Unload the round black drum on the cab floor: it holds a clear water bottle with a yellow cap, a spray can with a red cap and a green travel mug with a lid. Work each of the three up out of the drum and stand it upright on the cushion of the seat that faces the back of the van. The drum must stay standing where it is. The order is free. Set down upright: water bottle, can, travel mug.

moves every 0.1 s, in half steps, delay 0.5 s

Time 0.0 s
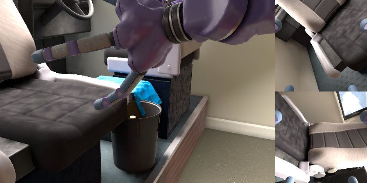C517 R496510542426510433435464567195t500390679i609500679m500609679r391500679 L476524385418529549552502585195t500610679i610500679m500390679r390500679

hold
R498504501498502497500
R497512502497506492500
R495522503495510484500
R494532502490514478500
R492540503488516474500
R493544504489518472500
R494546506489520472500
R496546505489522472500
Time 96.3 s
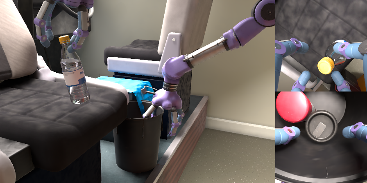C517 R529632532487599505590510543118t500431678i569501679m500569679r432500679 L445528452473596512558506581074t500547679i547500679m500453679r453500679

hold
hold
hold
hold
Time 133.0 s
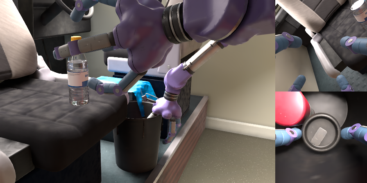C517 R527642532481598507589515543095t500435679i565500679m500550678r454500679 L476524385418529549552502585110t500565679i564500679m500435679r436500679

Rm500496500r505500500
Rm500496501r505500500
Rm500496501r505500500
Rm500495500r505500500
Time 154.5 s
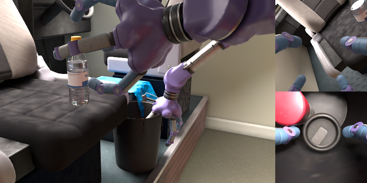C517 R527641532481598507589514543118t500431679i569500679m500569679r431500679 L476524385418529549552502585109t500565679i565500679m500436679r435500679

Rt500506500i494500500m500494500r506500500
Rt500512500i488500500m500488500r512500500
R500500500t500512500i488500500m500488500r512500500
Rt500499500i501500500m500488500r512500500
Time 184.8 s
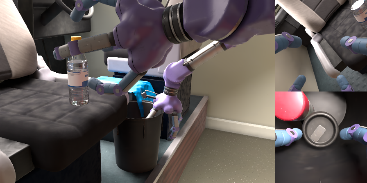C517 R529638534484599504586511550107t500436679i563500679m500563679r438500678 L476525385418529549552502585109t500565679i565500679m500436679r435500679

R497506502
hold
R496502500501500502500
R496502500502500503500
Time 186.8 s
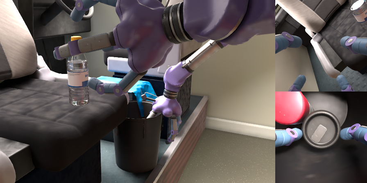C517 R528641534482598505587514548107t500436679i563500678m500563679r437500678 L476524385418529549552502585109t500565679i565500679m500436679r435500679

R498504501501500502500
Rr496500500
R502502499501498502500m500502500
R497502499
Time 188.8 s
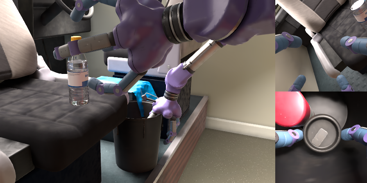C517 R526642534477597506585517550095t500440680i564502680m500555679r445500679 L476524385418529549552502585109t500565679i565500679m500436679r435500679

Rt500523494i467496491m500478490r522500490
Rt500515496i477488495m500494498r506500498
Rt500509498i487482498m500509505r491500505
Rt500507498i493483499m500516507r484500507
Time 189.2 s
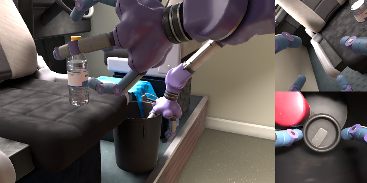C517 R526642534478597506585516550083t500440678i563502679m500542678r457500678 L476524385418529549552502585109t500565679i565500679m500436679r435500679

Rt500504499i499485500m500517506r482500506
R506502498i499487500m500513504
hold
Rt500504499i493492499m500503501
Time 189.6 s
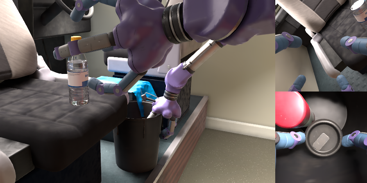C517 R526642535477597507585517550056t500446678i555511677m500522669r477500669 L476524385418529549552502585109t500565679i565500679m500436679r435500679

Ri491494499
hold
Rt500504499
hold
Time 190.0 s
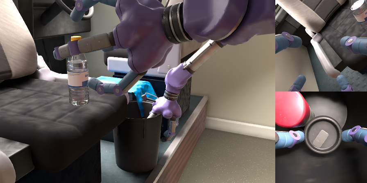C517 R526642535478597506585516550077t500443678i563503679m500540677r458500676 L476524385418529549552502585109t500565679i565500679m500436679r435500679

hold
R504500500499500498500
R504500502
R506498506499500498500
R503498508499500498500
R504498509
R501498509499500498500
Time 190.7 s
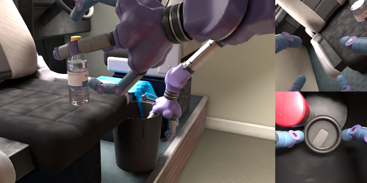C517 R526642535478597506585516550080t500443678i563503679m500542677r457500677 L476524385418529549552502585109t500565679i565500679m500436679r435500679

R504498507
R502498506499500498500
R502496503
R500494500t500504499i495496499
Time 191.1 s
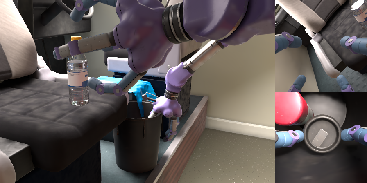C517 R527641536479598505586516549080t500442678i562502679m500542677r457500677 L476524385418529549552502585109t500565679i565500679m500436679r435500679

R502494499t500501500i499499500
R499494498t500498500i502501500m500501500r499500500
Rt500496500i504502500m500504500r496500500
R500498500t500494500i507501500m500506500r494500500
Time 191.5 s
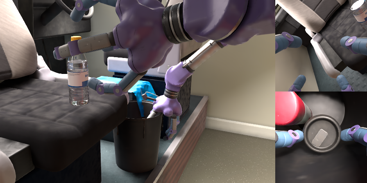C517 R528641537480598505586515549081t500442678i562502679m500542677r457500677 L476524385418529549552502585109t500565679i565500679m500436679r435500679

Rt500489500i511500500m500523501r478500501
Rt500493501i506499500m500522502r479500502
Ri501499500m500517501r484500501
Ri498499500m500508500r493500501
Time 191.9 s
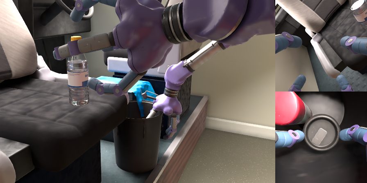C517 R528640537481598505586515549082t500441678i562501679m500542677r457500677 L476524385418529549552502585109t500565679i565500679m500436679r435500679

Rr497500500
R500502500502500499500m500502500
R500502500503500498500r499500500
R501502497503500498500
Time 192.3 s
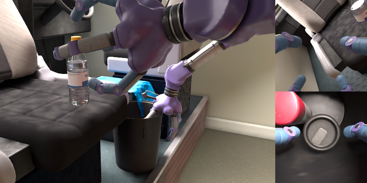C517 R528640537480598505586515549113t500431679i571501679m500563679r436500678 L476524385418529549552502585109t500565679i565500679m500436679r435500679

R502502499503500498500
R502502499504500500500
R502502499504498500500
R506504498503498498500
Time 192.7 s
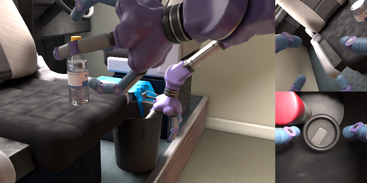C517 R528640537481598505586514549117t500431679i569500679m500568679r432500679 L476524385418529549552502585109t500565679i565500679m500436679r435500679

R502504499503500498500
R502504499503500498500
R502504499503500498500
R501504502
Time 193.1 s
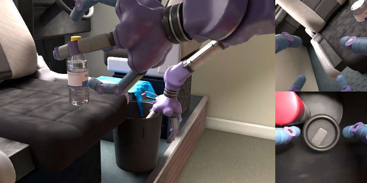C517 R528640537482598508586512550118t500431679i569500679m500568679r432500679 L476524385418529549552502585109t500565679i565500679m500436679r435500679

R502504499
hold
R502502499
Rt500506500i494500500m500494500r506500500
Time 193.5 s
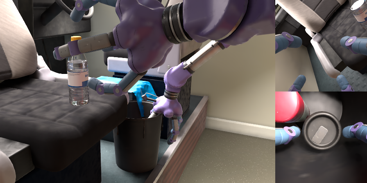C517 R529641537483598510586509551118t500431679i569500679m500568679r432500679 L476524385418529549552502585109t500565679i565500679m500436679r435500679

Rt500512500i488500500m500488500r512500500
Rt500512500i488500500m500488500r512500500
Rt500504500i501500500m500488500r512500500
Rt500499499m500488500r512500500
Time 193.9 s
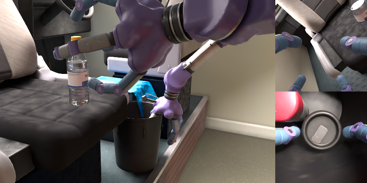C517 R529642537483598511586509551118t500431679i569500679m500568679r432500679 L476524385418529549552502585109t500565679i565500679m500436679r435500679

Rm500488500r512500500
Rt500505499i495499499m500499499r501500499
Rt500511498i487499498m500495497r505500497
Rt500516497i480500496m500489495r511500495
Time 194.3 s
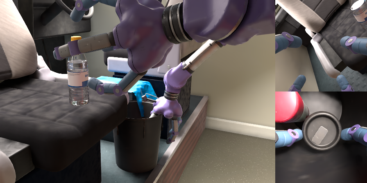C517 R529642537483598511586509551099t500439680i563502679m500557679r443500679 L476524385418529549552502585109t500565679i565500679m500436679r435500679

Rt500516497i479499496m500486496r514500496
Rt500516497i479495496m500489497r511500497
Ri480492496
Ri480490496
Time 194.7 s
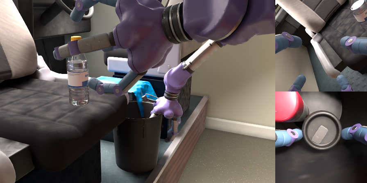C517 R529642537483598511586509551089t500439679i564501679m500548678r453500678 L476524385418529549552502585109t500565679i565500679m500436679r435500679

Ri480489496
hold
hold
hold
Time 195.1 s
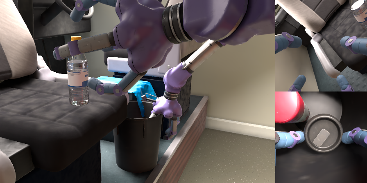C517 R529642537483598511586509551070t500444679i560507678m500534674r466500674 L476524385418529549552502585109t500565679i565500679m500436679r435500679

Ri481488496
hold
hold
Rt500514496i480487496
hold
R504502500
R502500499
hold
Ri480486495
R500498500
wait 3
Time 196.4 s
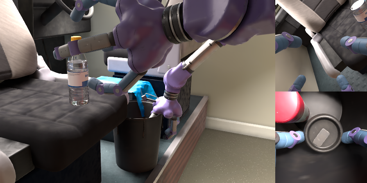C517 R529641537483598511586509551069t500444679i560506678m500533673r468500673 L476524385418529549552502585109t500565679i565500679m500436679r435500679

R498498501
R498496501
Ri480485495
R496496500
hold
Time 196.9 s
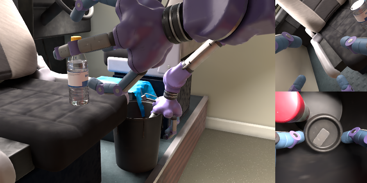C517 R529641537484598511586508551069t500444679i560506678m500533673r468500673 L476524385418529549552502585109t500565679i565500679m500436679r435500679

hold
hold
R498498501
R498496501
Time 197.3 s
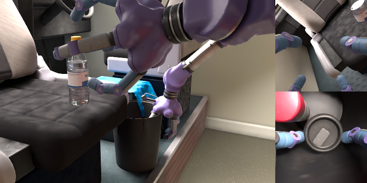C517 R529641537484598511586508551069t500444679i560506678m500533673r468500673 L476524385418529549552502585109t500565679i565500679m500436679r435500679

R498496501
hold
R498496501
hold
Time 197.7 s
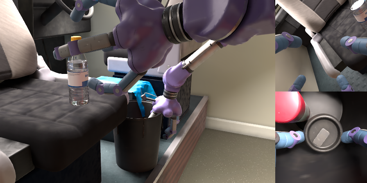C517 R528641537484598511586508551069t500444679i560506678m500533673r468500673 L476525385418529549552502585109t500565679i565500679m500436679r435500679

hold
hold
R497486499
R497472499
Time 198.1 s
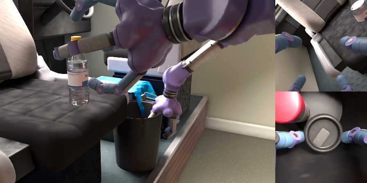C517 R528640537484598511586508551069t500444679i560506678m500533673r468500673 L476524385418529549552502585109t500565679i565500679m500436679r435500679

R500456500
R500442500
R500436500
R500436500
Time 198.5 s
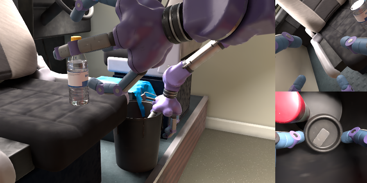C517 R528640537484598511586508551069t500444679i560506678m500533673r468500673 L476524385418529549552502585109t500565679i565500679m500436679r435500679

R498438501
R497438499
R497438499
R498438501
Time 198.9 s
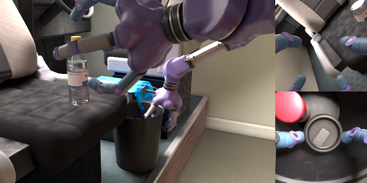C517 R528630537484598511586508551069t500444679i560506678m500533673r468500673 L476524385418529549552502585109t500565679i565500679m500436679r435500679

R498438501
R498438501
R494434502500498500500
R488428503500496500500
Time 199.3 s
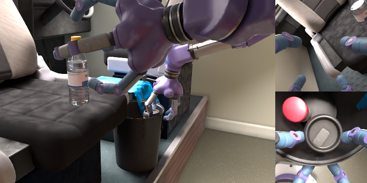C517 R528617537484598511586509551069t500444679i560506678m500533673r468500673 L476524385418529549552502585109t500565679i565500679m500436679r435500679

R482422505500494500500
R477420505501494502500
R474420507501492502500
R474420507500492500500
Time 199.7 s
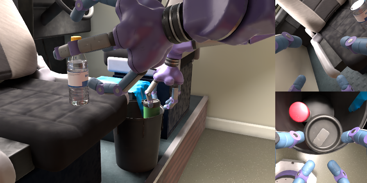C517 R528604537484598511586509551069t500444679i560506678m500533673r468500673 L476524385418529549552502585109t500565679i565500679m500436679r435500679

R474418507500492500500
R476418506500492500500
R474418505500492500500
R473420506500492500500
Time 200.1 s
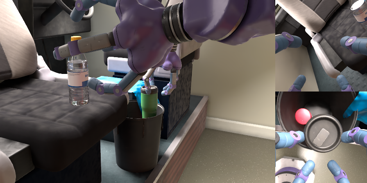C517 R524589538483598510583509555069t500444679i560506678m500533673r468500673 L476524385418529549552502585109t500565679i565500679m500436679r435500679

R472420504500490500500
R473420503499488503500
R472420501499486503500
R471420502501484502500
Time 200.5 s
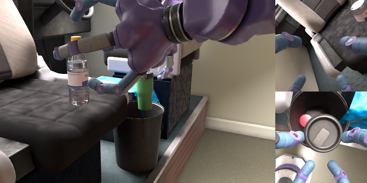C517 R519572539483598509580509560069t500444679i560506678m500533673r468500673 L476524385418529549552502585109t500565679i565500679m500436679r435500679

R469420501500484500500
R471420500498484501500
R468420499499482503500
R465424494499480503500
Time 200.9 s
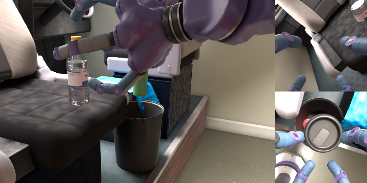C517 R514556540481598508575509566069t500444679i560506678m500533673r468500673 L476524385418529549552502585109t500565679i565500679m500436679r435500679

R458430482499478503500
R451440472499478503500
R446454461499476503500
R443468453499476503500
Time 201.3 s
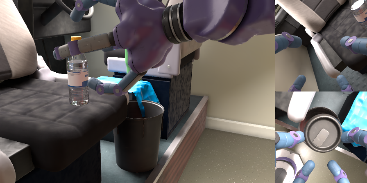C517 R507539540480598505566509574069t500444679i560506678m500533673r468500673 L476524385418529549552502585109t500565679i565500679m500436679r435500679

R444484446499476506500
R443494442499476506500
R444498439499478506500
R442498440499478506500
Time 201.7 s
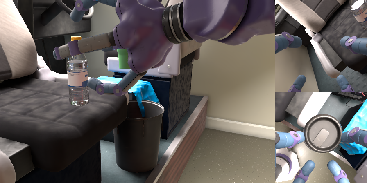C517 R498526536478598502553510584069t500444679i560506678m500533673r468500673 L476525385418529549552502586109t500565679i565500679m500436679r435500679

R445500440499478506500
R446502442499478506500
R447504444499480506500
R450506444498484504500
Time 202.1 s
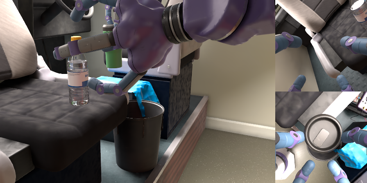C517 R486524524477597497538511592069t500444679i560506678m500533673r468500673 L476524385418529549552502586109t500565679i565500679m500436679r435500679

R453510449498486504500
R458512453497488507500
R461514458499490506500
R463518462498494504500
